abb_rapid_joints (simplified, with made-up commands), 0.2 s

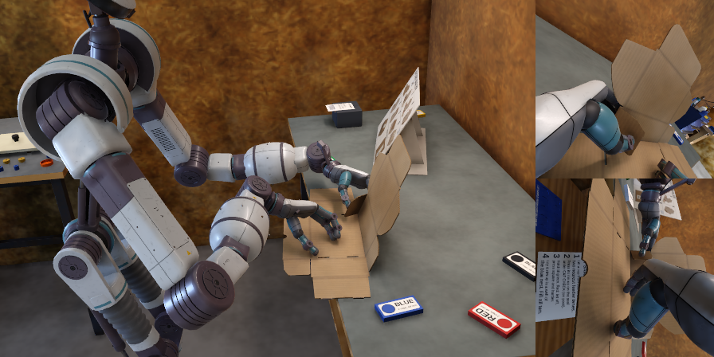R joints 50 32 -79 117 -16 -80 24, 578 -14 21, 53 -48 -70, 71 70 6, 67, tips 19 14 153, 27 101 154, 6 103 155. L joints 26 21 -6 86 85 -54 11, 703 135 53, -5 -94 -33, -100 4 5, 39, tips 21 -28 153, 30 -89 155, 6 -87 155. Torso joints 539. Base. Camera 487 -1345 946, -4 88 -47, 100 0 -7
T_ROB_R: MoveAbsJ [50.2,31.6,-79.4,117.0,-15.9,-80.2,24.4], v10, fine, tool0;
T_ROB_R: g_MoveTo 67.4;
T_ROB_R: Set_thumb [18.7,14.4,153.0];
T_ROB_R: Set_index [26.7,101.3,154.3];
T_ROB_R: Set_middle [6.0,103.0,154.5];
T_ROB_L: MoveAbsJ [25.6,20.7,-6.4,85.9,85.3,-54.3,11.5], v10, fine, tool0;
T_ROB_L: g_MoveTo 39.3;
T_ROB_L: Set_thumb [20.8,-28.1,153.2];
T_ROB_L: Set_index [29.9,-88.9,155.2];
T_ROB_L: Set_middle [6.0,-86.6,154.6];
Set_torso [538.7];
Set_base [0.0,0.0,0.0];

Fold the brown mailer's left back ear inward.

T_ROB_R: MoveAbsJ [50.3,31.4,-79.4,116.1,-14.7,-80.4,24.0], v40, fine, tool0;
T_ROB_R: g_MoveTo 69.0;
T_ROB_R: Set_thumb [21.0,13.6,153.8];
T_ROB_R: Set_index [29.9,102.0,154.4];
T_ROB_R: Set_middle [6.0,102.4,154.6];
T_ROB_L: MoveAbsJ [25.0,19.2,-5.6,85.8,87.3,-53.4,7.6], v50, fine, tool0;
T_ROB_L: Set_thumb [21.8,-27.1,153.2];
T_ROB_L: Set_index [29.9,-85.9,154.2];
T_ROB_L: Set_middle [6.0,-82.6,154.6];
Set_base [0.1,0.0,0.0];
